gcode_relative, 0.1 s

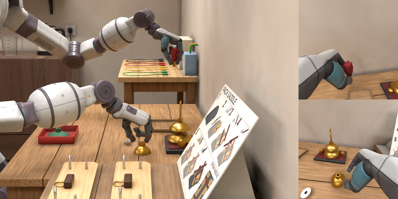R 655 -292 73, 12 39 -91, 95 -31 0, 17, tips 21 32 153, 23 84 155, 9 55 93. L 859 142 304, 4 -40 -91, -100 -9 -1, 0, tips 22 -44 152, 24 -74 154, 9 -56 78. Base. Camera 492 -1942 590, 12 97 -22, 99 -12 0

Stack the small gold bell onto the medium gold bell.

T1 G91 G1 X3.0 Y8.2 Z-3.0 A0.0 B-0.1 C0.4 S16.9
T2 G91 G1 X0.0 Y0.0 Z0.0 A0.0 B0.0 C0.0 S0.0
